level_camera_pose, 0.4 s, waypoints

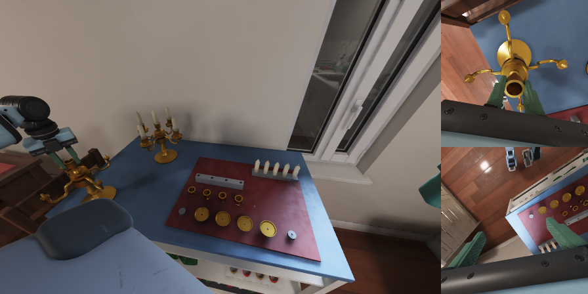R 251 111 53, 0 100 0, -86 0 50, 110. L -555 368 403, 0 100 0, 70 0 71, 30. Base. Head 30 36. Camera 590, 0 59 80, 100 0 0
R563528263500600500414500550110 L361592351500600500570500571030 B500500500 E500500

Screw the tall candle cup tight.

L361592351499600500599501516000
